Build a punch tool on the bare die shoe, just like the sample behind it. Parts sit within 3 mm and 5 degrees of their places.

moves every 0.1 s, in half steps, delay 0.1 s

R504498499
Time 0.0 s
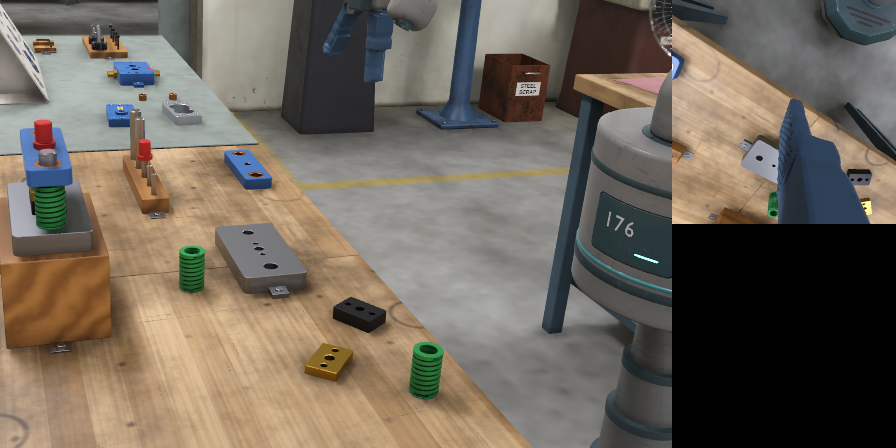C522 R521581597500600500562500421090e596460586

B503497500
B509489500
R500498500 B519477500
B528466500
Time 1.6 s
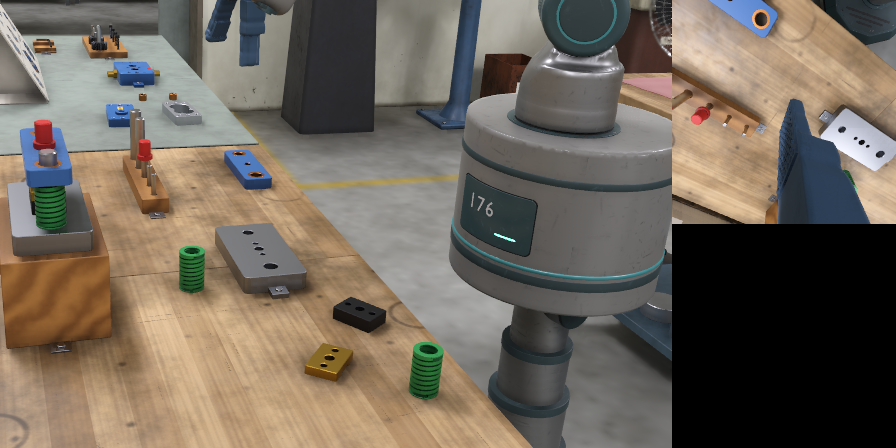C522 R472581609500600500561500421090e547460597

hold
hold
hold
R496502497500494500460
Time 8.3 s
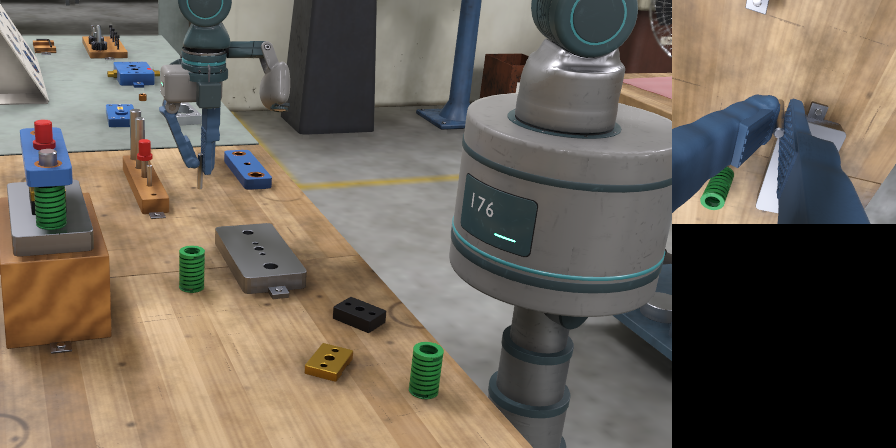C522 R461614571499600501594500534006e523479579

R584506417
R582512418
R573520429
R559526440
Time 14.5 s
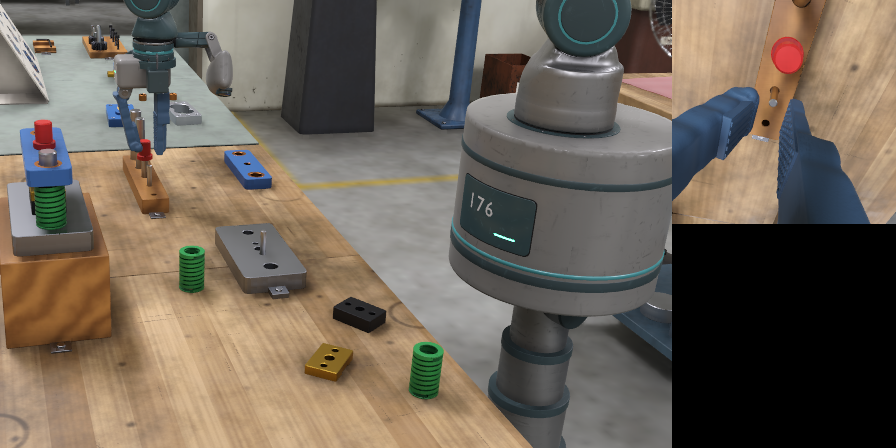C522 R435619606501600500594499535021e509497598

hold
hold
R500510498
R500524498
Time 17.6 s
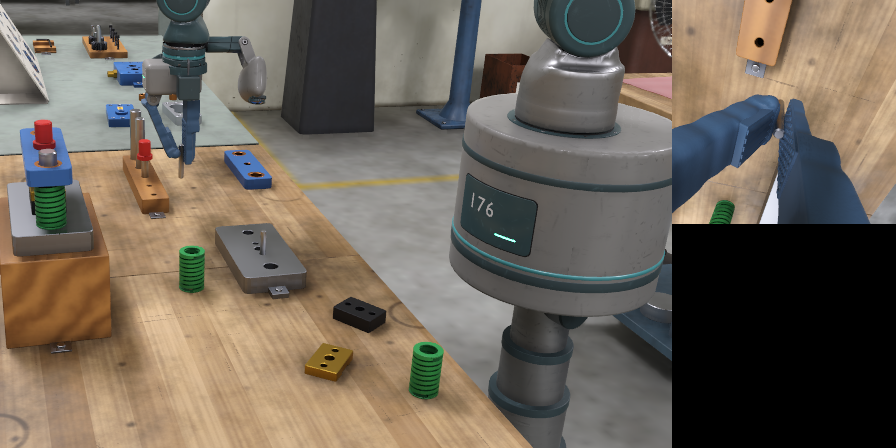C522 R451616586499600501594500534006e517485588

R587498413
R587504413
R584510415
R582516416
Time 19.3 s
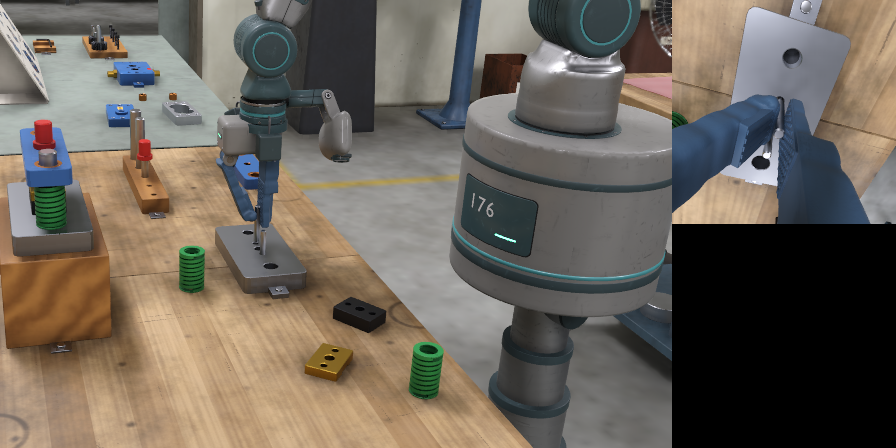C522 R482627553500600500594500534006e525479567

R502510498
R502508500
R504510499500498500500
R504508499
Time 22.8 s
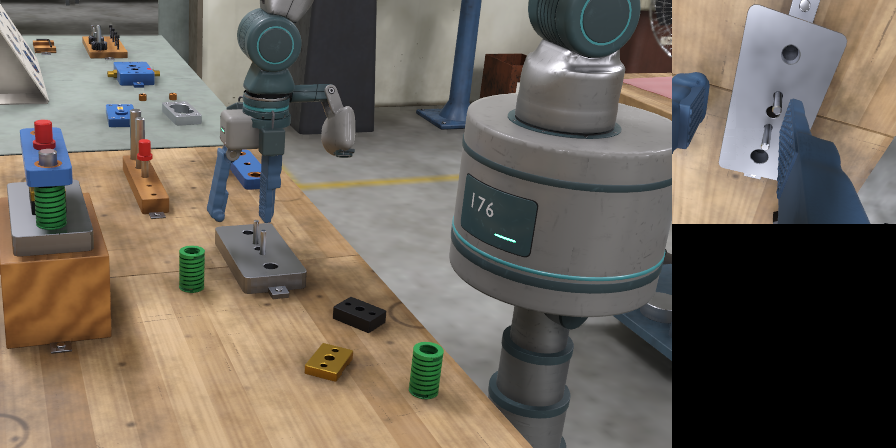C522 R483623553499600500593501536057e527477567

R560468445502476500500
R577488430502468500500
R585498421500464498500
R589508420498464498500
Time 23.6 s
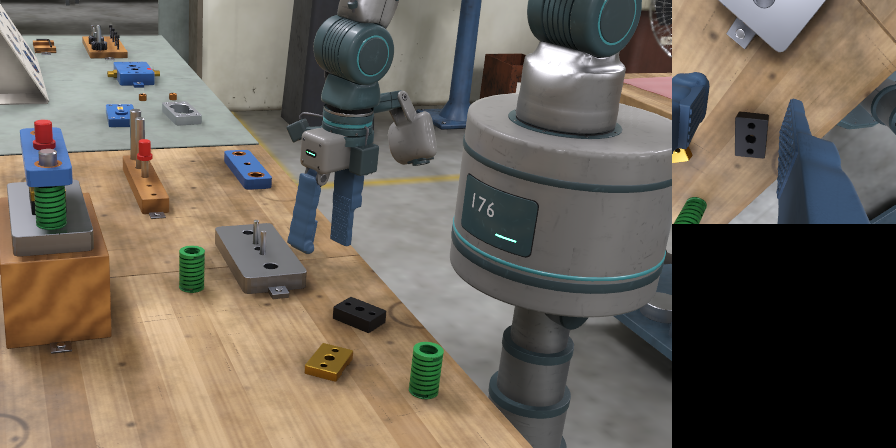C522 R512621525499600501570500572057e543471550

R557544450498478498500
R534540472498486500500
R516532489498494500500
R504516499
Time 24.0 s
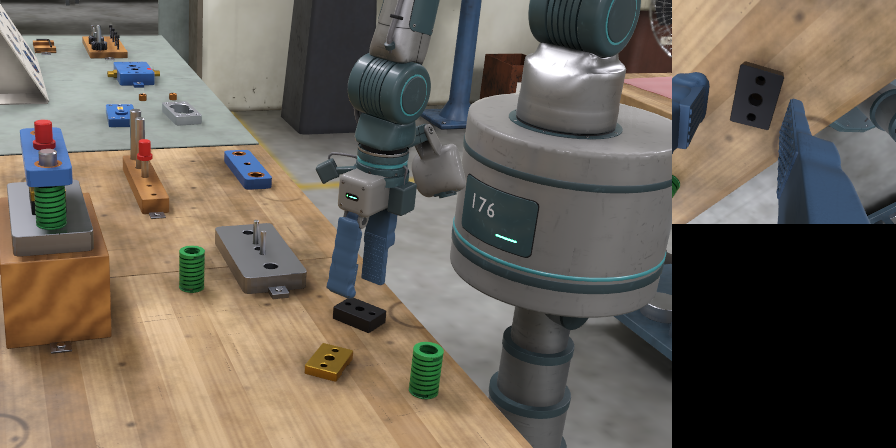C522 R522630516499600501559499581057e545476539

hold
hold
hold
hold
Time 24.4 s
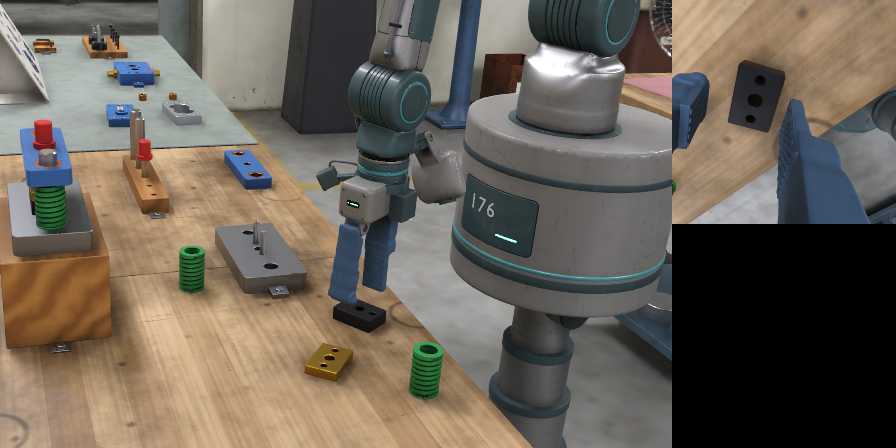C522 R522631516500600500559500581057e545478537

hold
hold
R500500502
hold
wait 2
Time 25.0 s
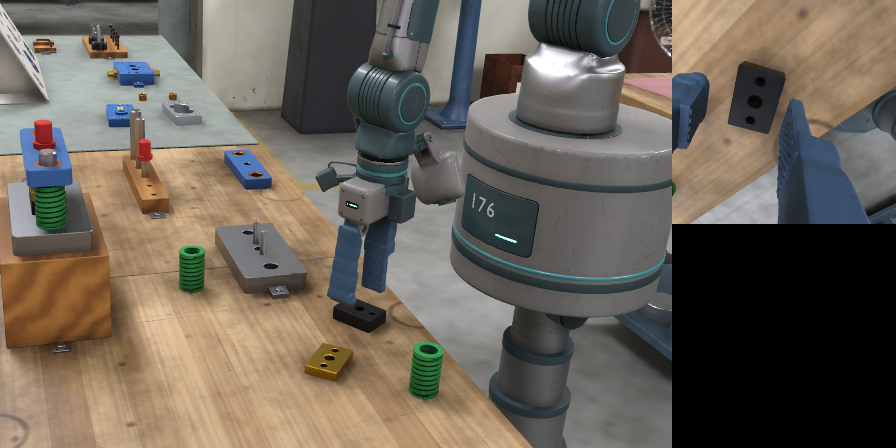C522 R522632516500600500559500581057e544478537

R500506498
R501516496
R500526498
R502530500
R502528502
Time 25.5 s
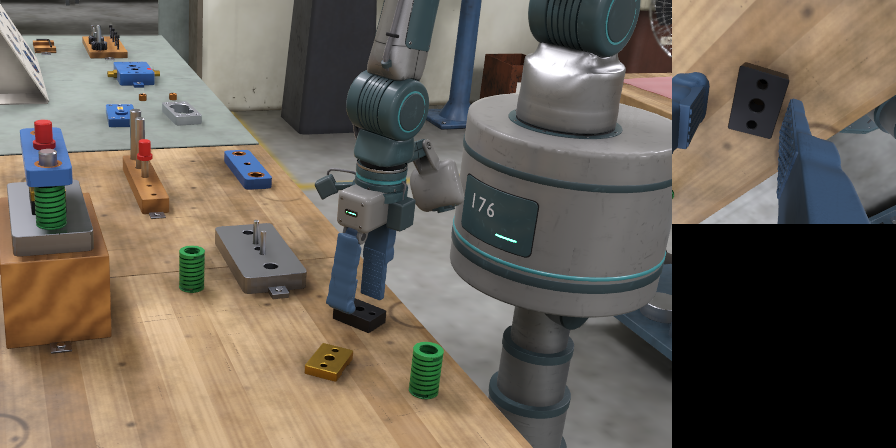C522 R522635515500600501559500581057e543481535

R502520500
R500510500
R498504498
hold
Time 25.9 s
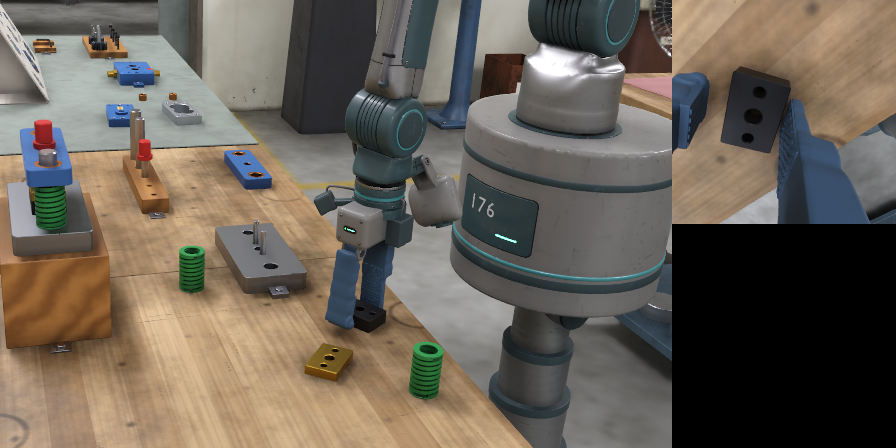C522 R522639515500600501559500581057e541484533

R500498500
hold
R500498502500500500470
hold
hold
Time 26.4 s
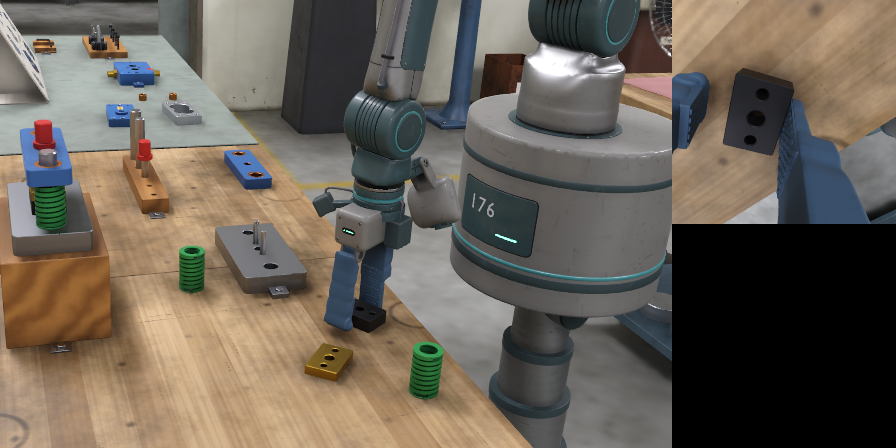C522 R521640514500600500559500581057e540485533

R502496500
hold
hold
hold
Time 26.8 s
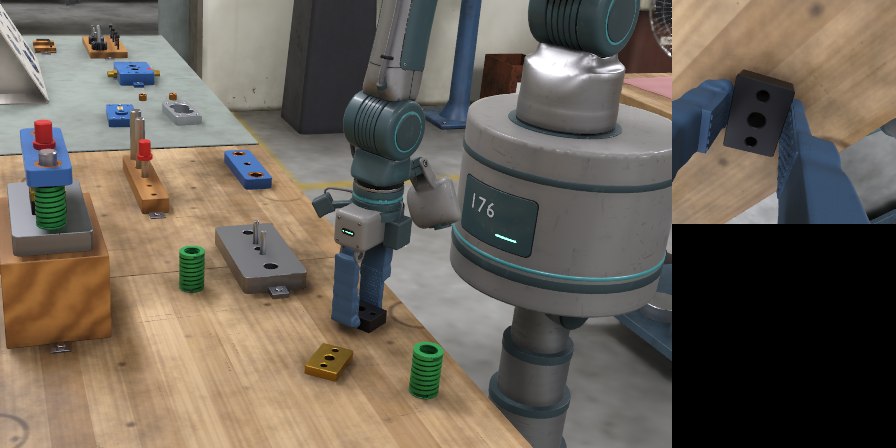C522 R521640514500600501559499581040e540485533

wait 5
R499476504498502500500
R494454509498504500500
R476438526500512500500
R458434547500520500500
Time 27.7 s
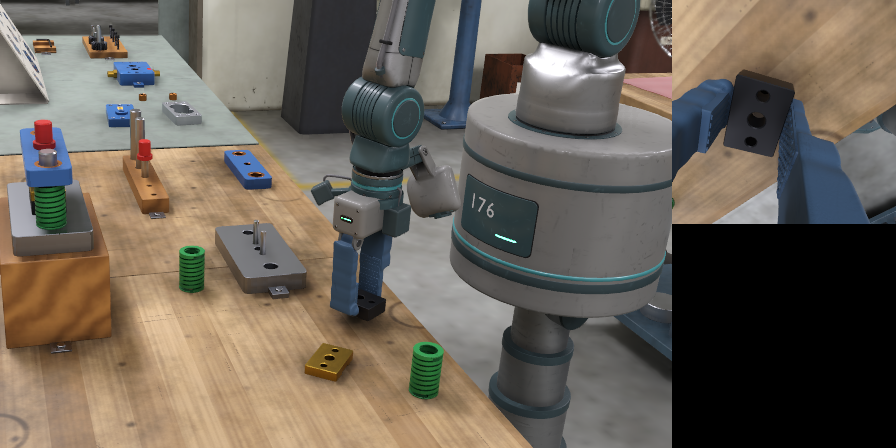C522 R520634515500600500560500580040e542482535

R440436564500528500500
R432442574500534500500
R425452579500536502500
R422460582502538502500
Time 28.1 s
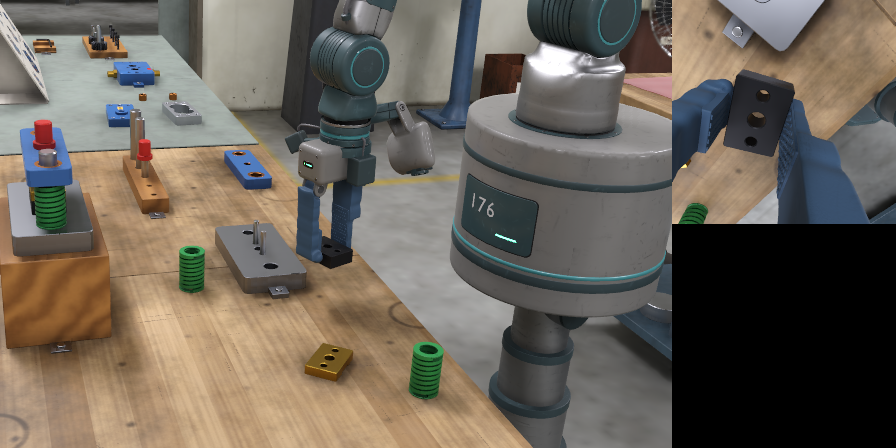C522 R509623528501600500575500566040e541473549

R422472582502538502500
R427482581502538500500
R435498569502532500500
R450510555502526502500
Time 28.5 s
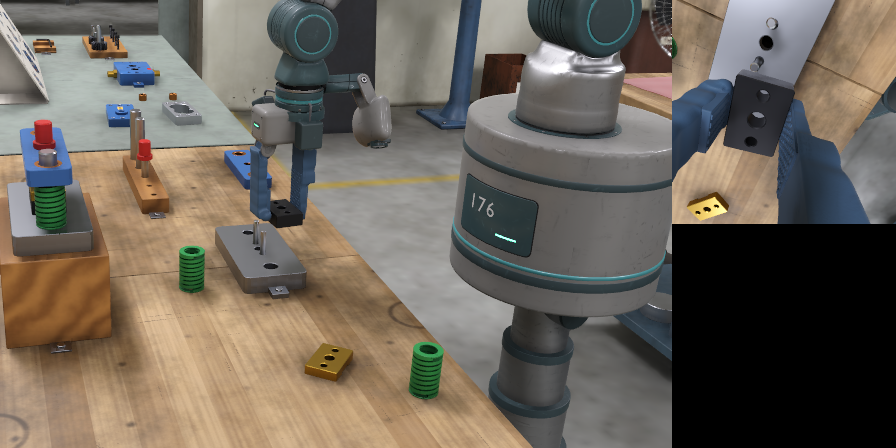C522 R493618544501600500590499544040e536471562

R471522533502514502500
R489524514500506502500
R500516502
hold
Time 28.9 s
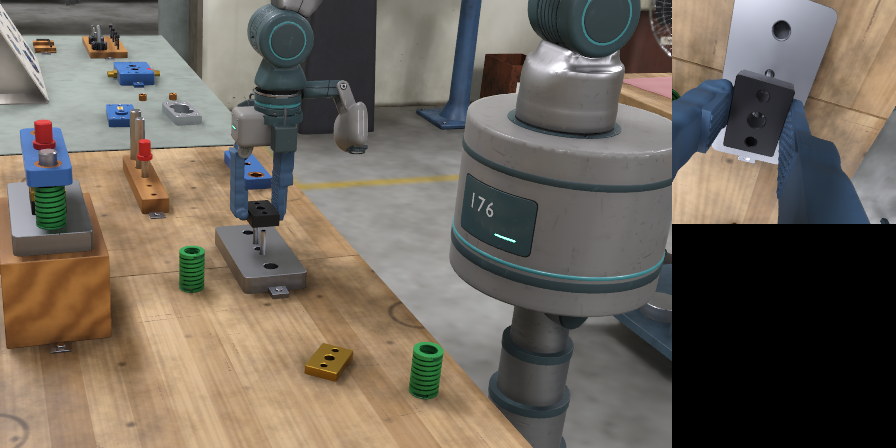C522 R487623550501600500594500535040e530475566

hold
hold
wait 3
R504498499
R505498497
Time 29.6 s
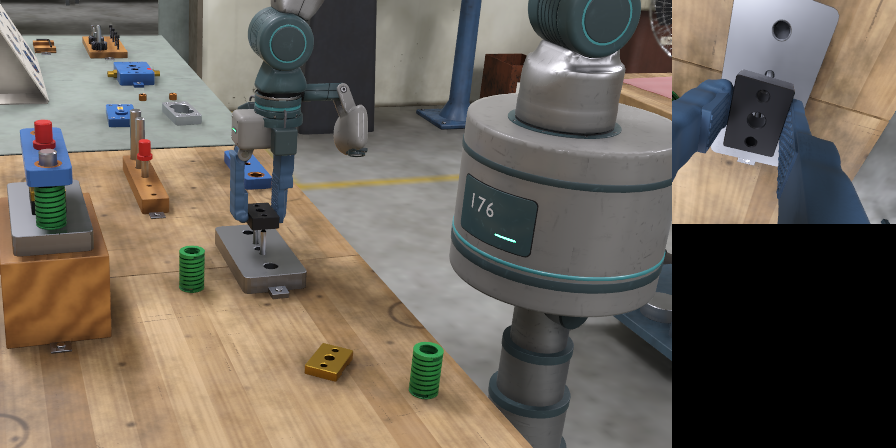C522 R487623550500600500594500535040e529476565

hold
hold
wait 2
R502498502
R500502502
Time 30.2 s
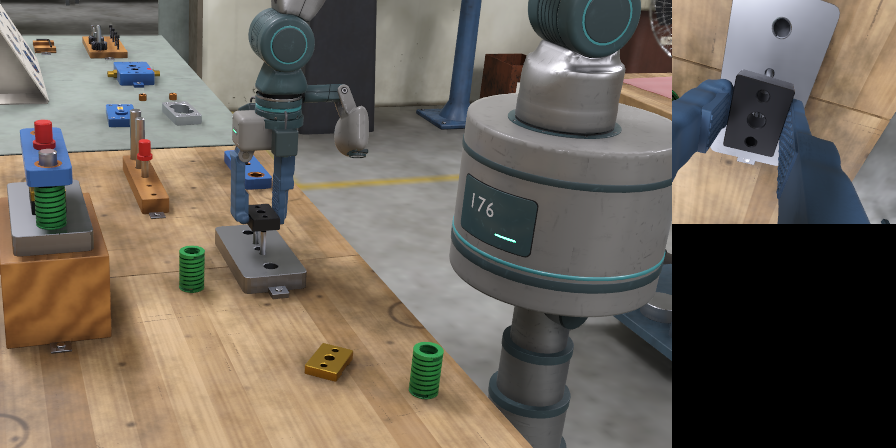C522 R488623550500600500594500535040e529476565

R502506502
R502508500
R504508501
R502508500
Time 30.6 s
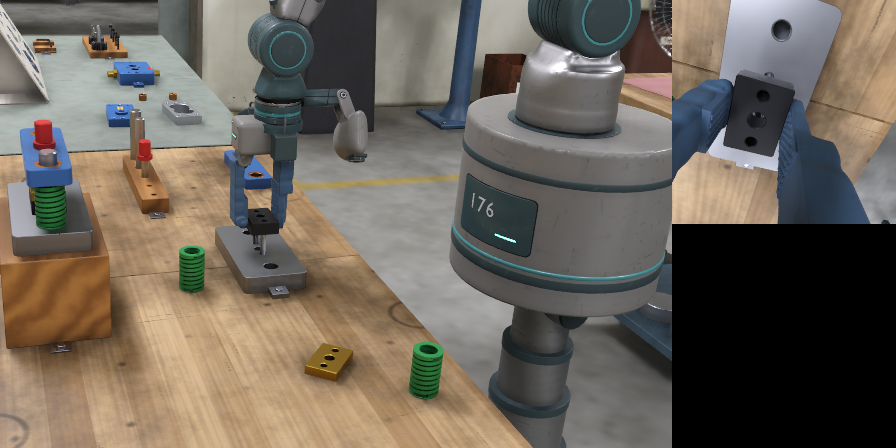C522 R487626550500600500594500535040e528477565

R502508500
R502508498
R502506498
R502506500
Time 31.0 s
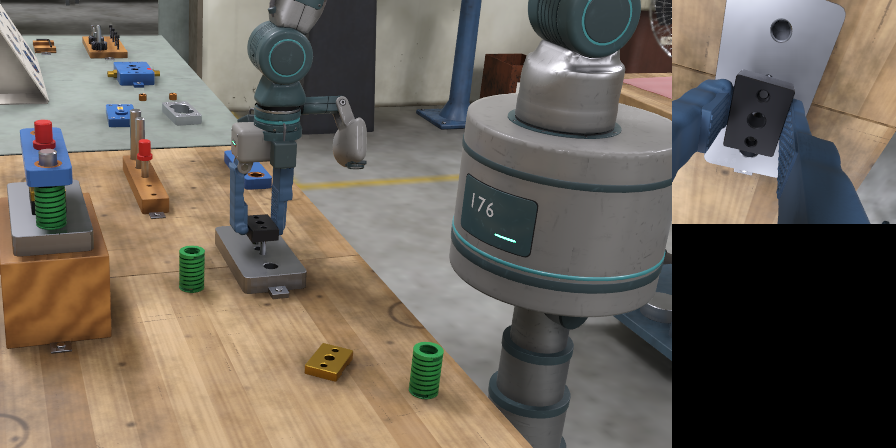C522 R488628550500600500594500535040e527479564

R502508500
R504510499
R504508499
R502508500
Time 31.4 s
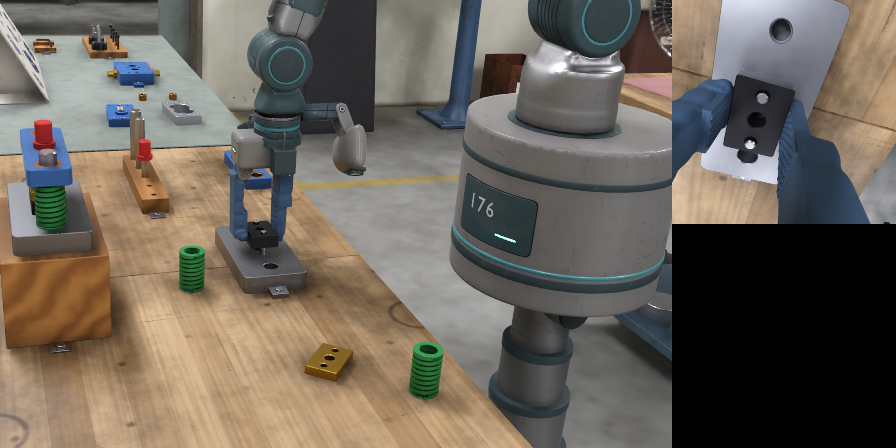C522 R488630550500600500594500535040e525480564

R502508498
R502508498
R502508498
R504508499
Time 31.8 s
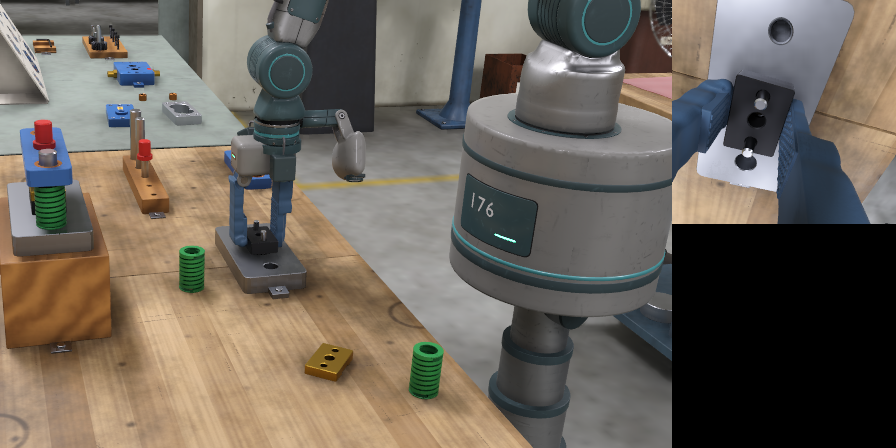C522 R487633550500600500594500535040e524482563

hold
hold
R502496500
hold
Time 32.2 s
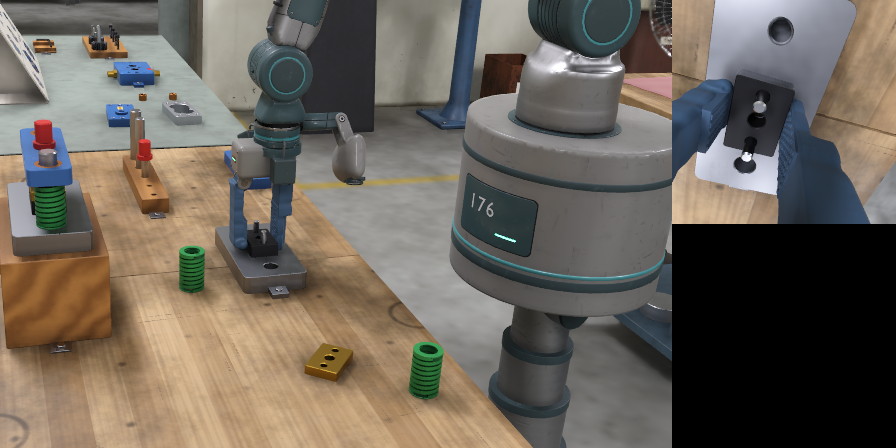C522 R487634550500600500594500535040e523483563

hold
hold
R502498498500500500513
hold
hold
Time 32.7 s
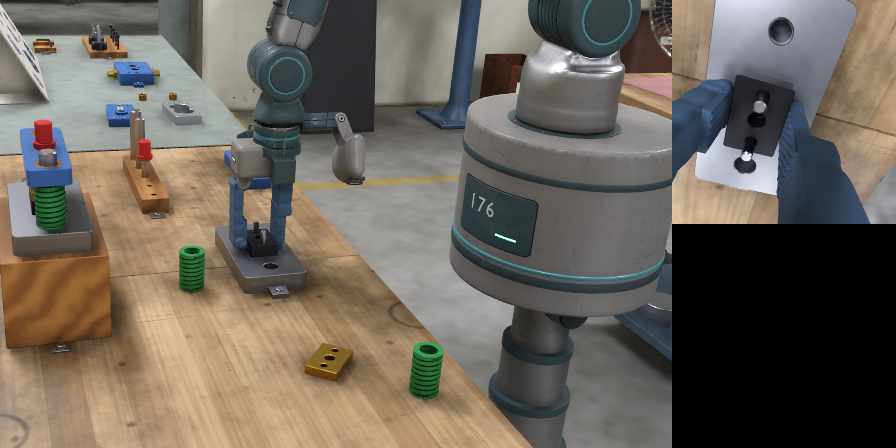C522 R487634550500600500594500535040e523483563

hold
hold
R504496501
R508492502500500500504
R508478502
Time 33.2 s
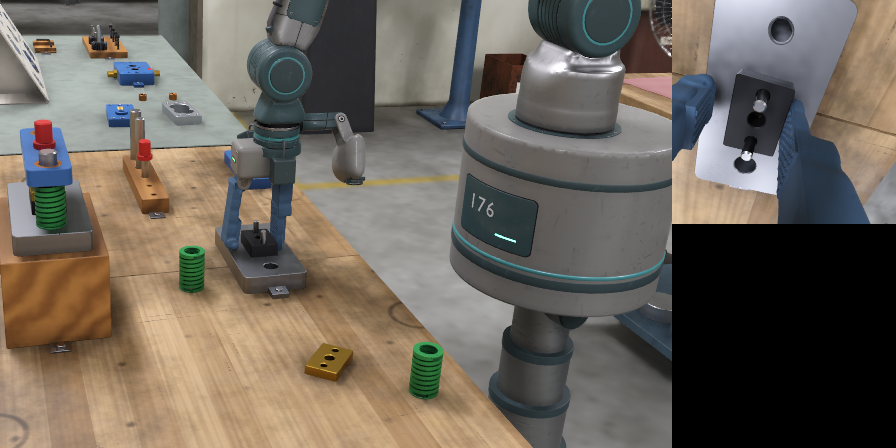C522 R487634550500600500594500535053e523483563

R506460501
R503440496
R504430493500502500500
R514438470502508500500
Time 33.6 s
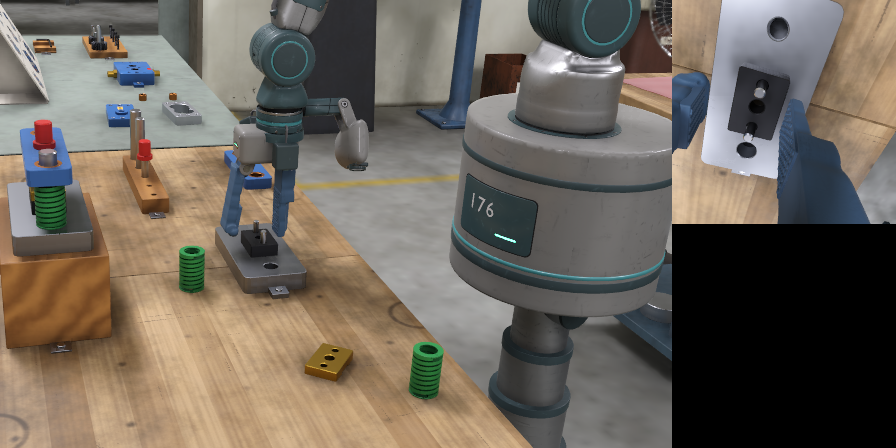C522 R488627550500600500594500535057e528478565

R525458444502516500500
R533478415500524500500
R538490400500530500500
R544496393500532500500
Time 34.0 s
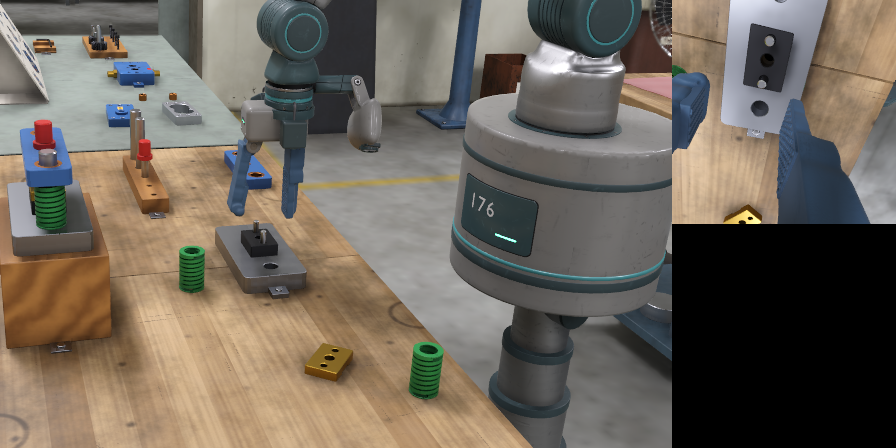C522 R492618540500600500597500526057e536472560

R547502389498532500500
R545508389498532500500
R544514391498532500500
R544518393498530500500
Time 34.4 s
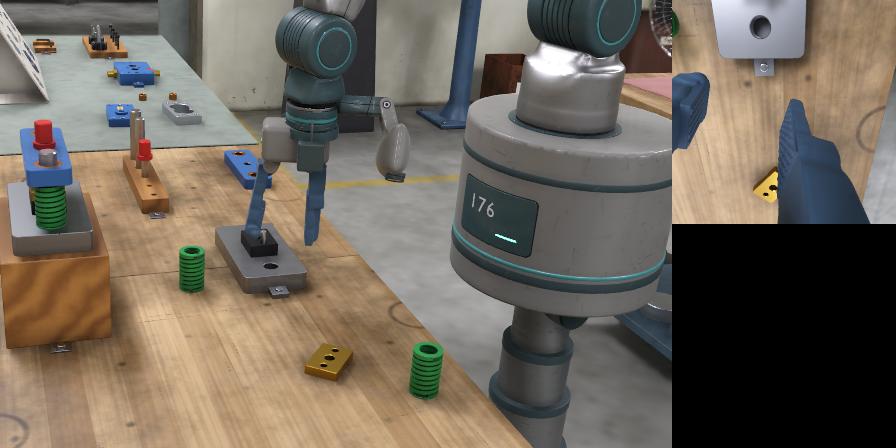C522 R500618518500600501600500503057e541474547

R543520394498530500500
R542524394498530500500
R541530396498530500500
R537536407498526500500
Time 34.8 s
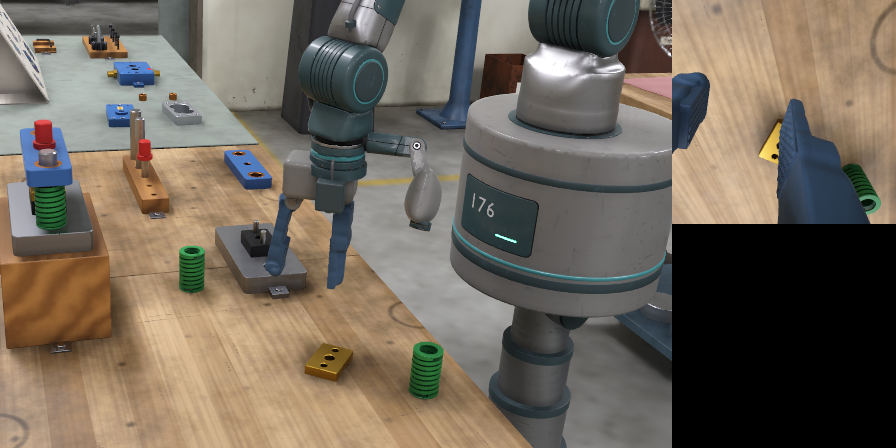C522 R508622496500600501598500481057e545480534

R531540425498522500500
R520536451496516499500
R511530478
R503518496498502502500
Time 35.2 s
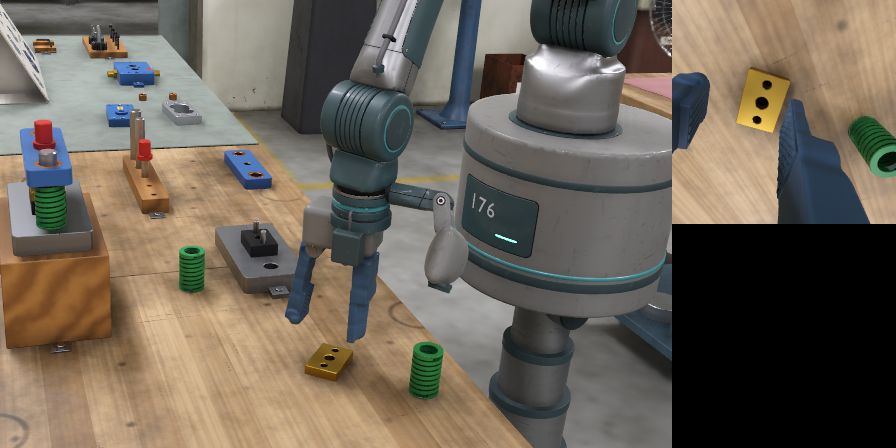C522 R515630480500600501594500466057e547489523

hold
hold
R500498502
hold
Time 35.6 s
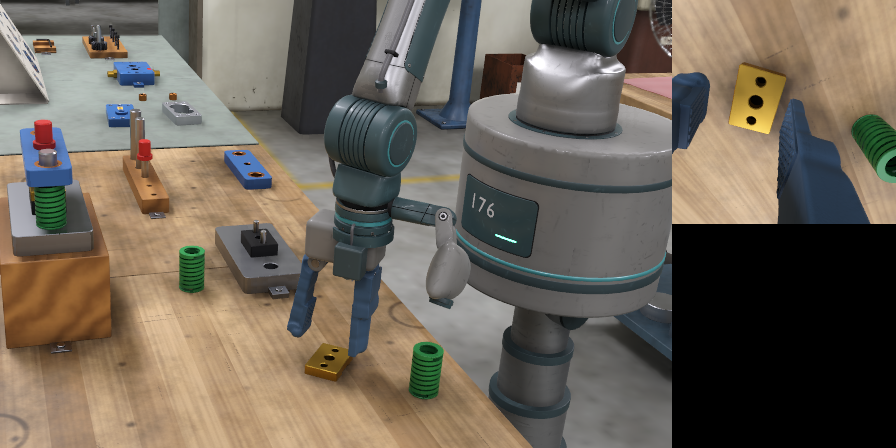C522 R515633479500600501594501465057e547490522

hold
hold
R499496504
R499496506
hold
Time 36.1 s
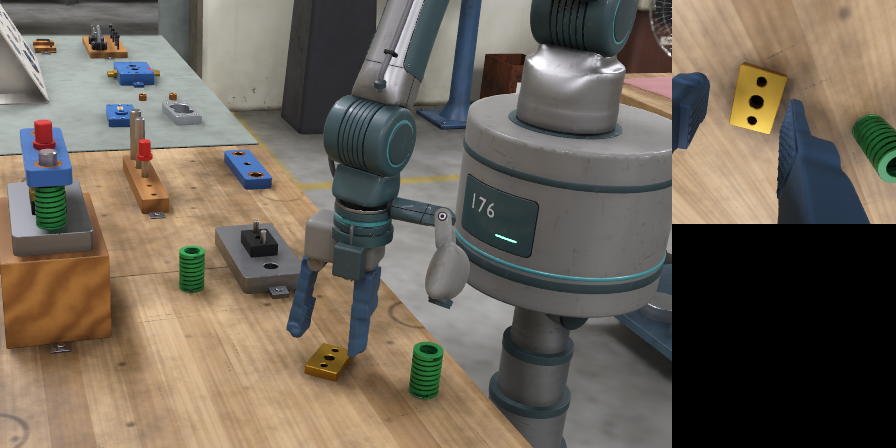C522 R515633479500600500594501465057e547490522

hold
hold
R500512500
R498526500
R498534500
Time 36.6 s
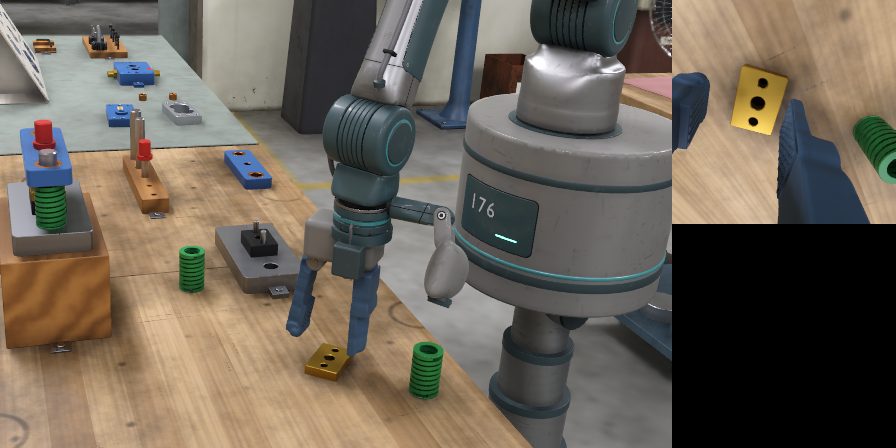C522 R515634479500600500594501465057e547491521

R500528502
R499516504
R497506505
R495500503
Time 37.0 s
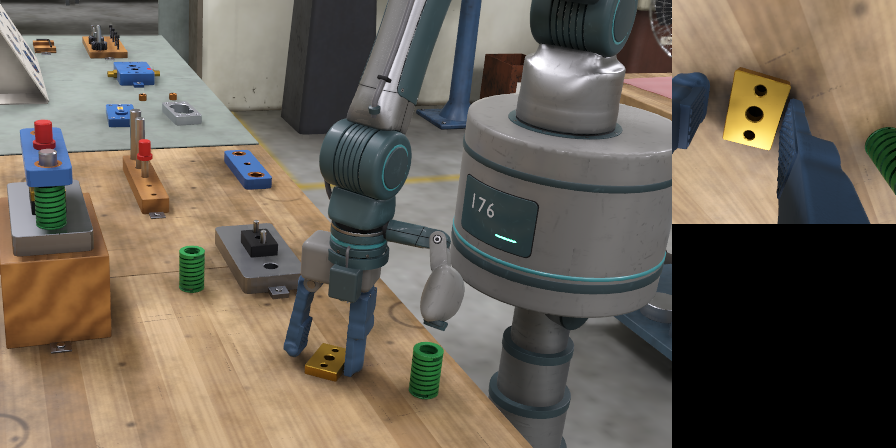C522 R514640479500600501594500465057e545495519

hold
hold
R500498502500500500470
hold
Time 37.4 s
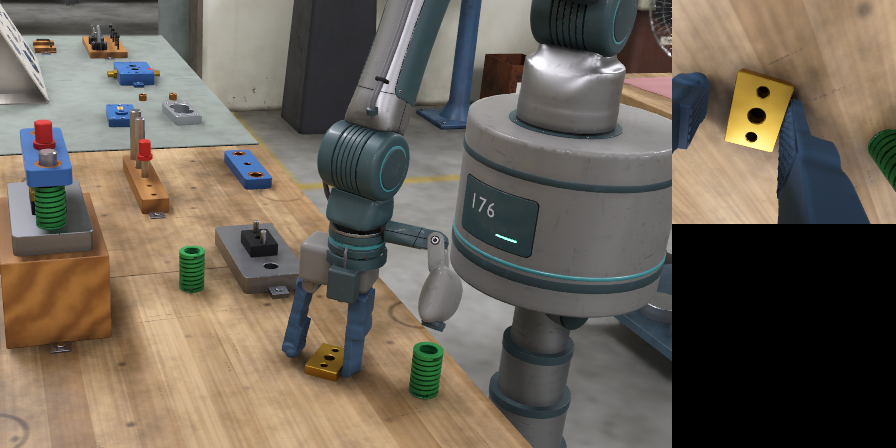C522 R514640479500600500594500465057e544496519

hold
hold
hold
hold
R499480506
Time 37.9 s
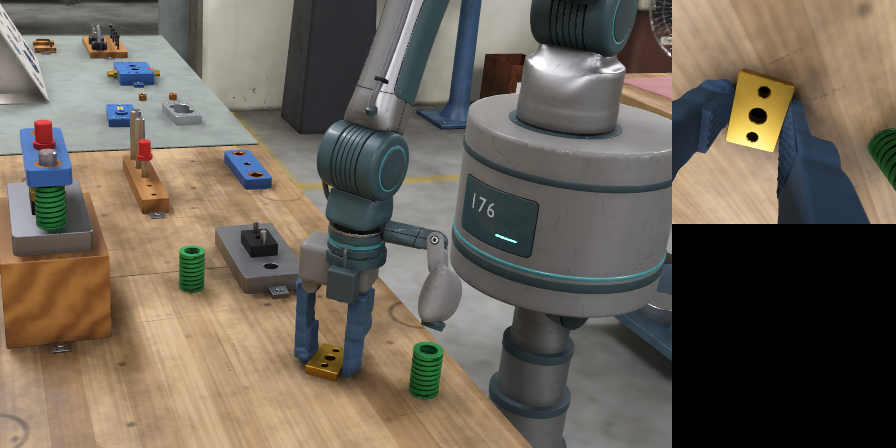C522 R514640479500600500594500465040e544496519

R495460513500498500500
R487444536498490500500
R477442563500482500500
R468446587500476500500
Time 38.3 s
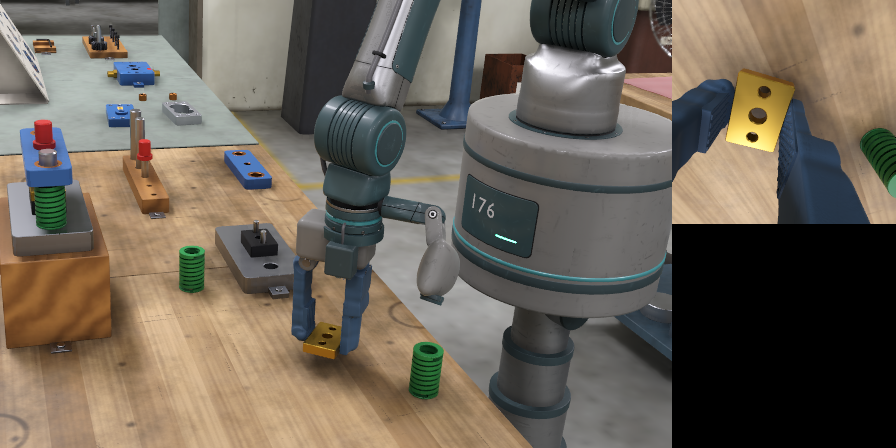C522 R512633483500600500595500469040e545491523

R464452601500472500500
R462458607500470500500
R460464608502470500500
R460468608502470500500
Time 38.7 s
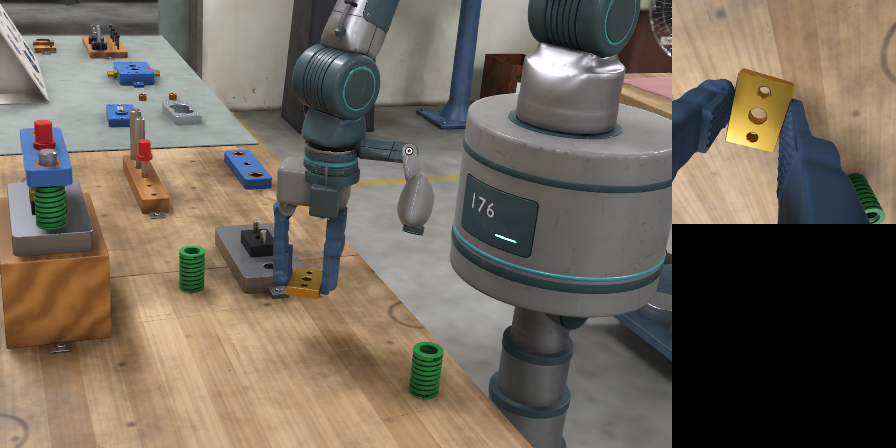C522 R505624503500600499599500489040e542480536

R460474610502468500500
R459476612502468500500
R459480612502468500500
R460486610502470500500
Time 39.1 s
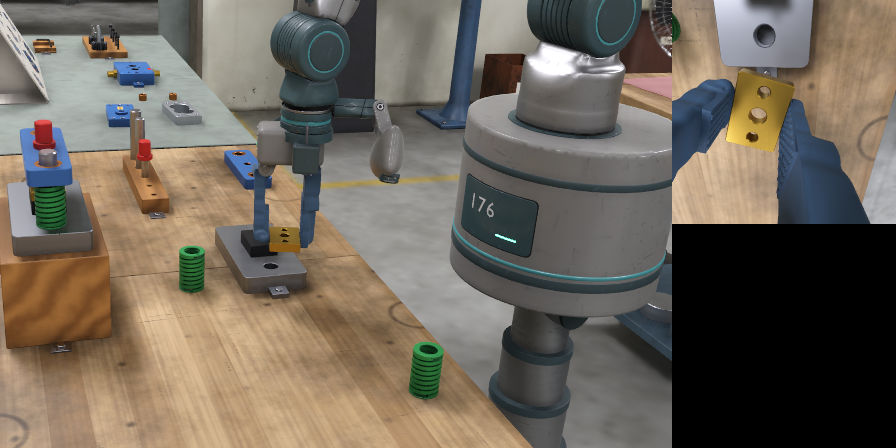C522 R497619525500600499599500511040e538474550

R460494606502470500500
R465504595502474500500
R472514578502478502500
R484522548504486503500
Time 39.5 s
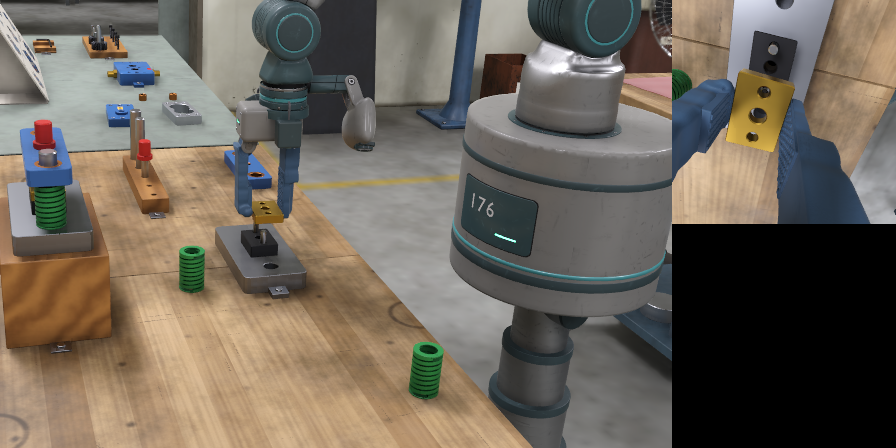C522 R489619546501600499595500531040e534473563

R496524522
R501514504502498500500
hold
hold
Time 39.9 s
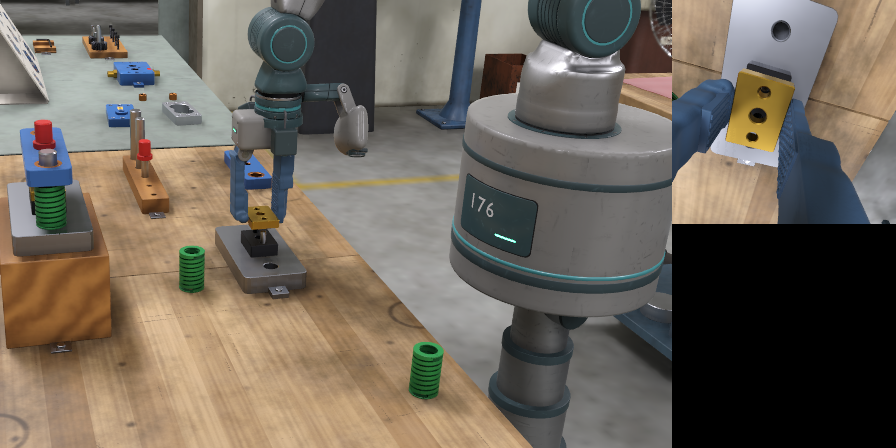C522 R487623550500600500594500535040e530476565

hold
hold
R502498498
R503498496
hold
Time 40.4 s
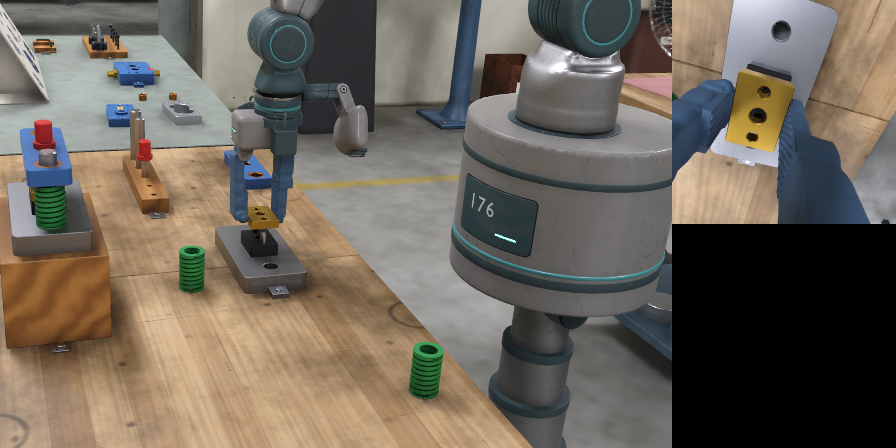C522 R487623550500600500594500535040e529476565

R505496497
R504496499
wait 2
R502498500
R502502502
